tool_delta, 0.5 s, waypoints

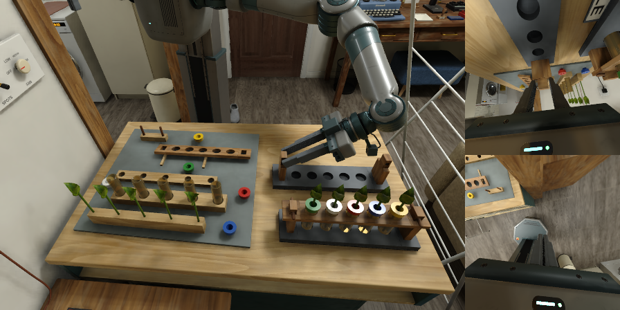R -532 226 944, 0 100 0, -90 0 43, 2. L 126 513 497, -82 57 7, -9 0 -100, 35. Base. Camera 1485, -4 71 70, 100 5 0

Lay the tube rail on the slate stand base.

R500501500500500500504 L482498446500500500500 B500500500
